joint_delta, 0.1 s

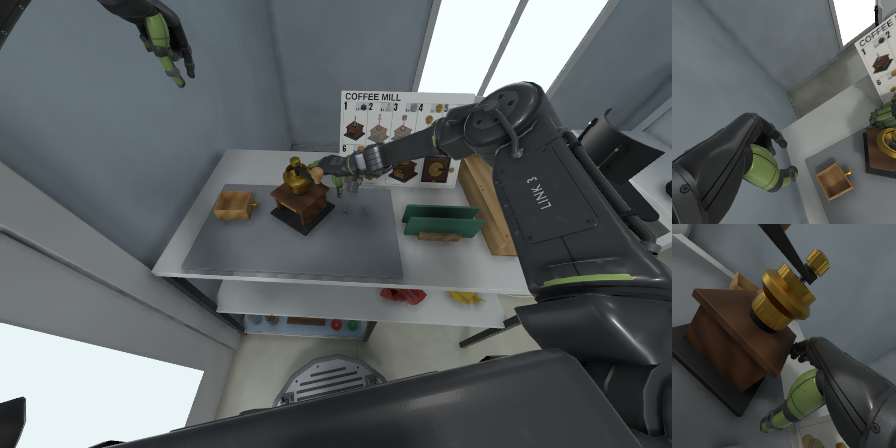R joints 102 17 -146 67 -133 -18 -118, 648 -72 64, 24 20 -95, 52 80 30, 96, tips 15 -12 123, 21 106 124, 4 106 125, -13 107 122, -28 103 103. L joints 110 26 -78 54 -99 82 -162, 652 192 396, -1 0 -100, -98 18 1, 19, tips 15 -23 124, 15 -71 125, 6 -44 74, -10 -40 66, -21 -39 60. Torso joints 356. Base. Camera 99 -13 558, 61 -11 -78, -18 -98 0

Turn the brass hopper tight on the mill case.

R500492495492498491506500t500500500i501500500m500500500l500501499 L500500500500500500500499t500500500i500500500m500501500r500500499l500500500 B500500500
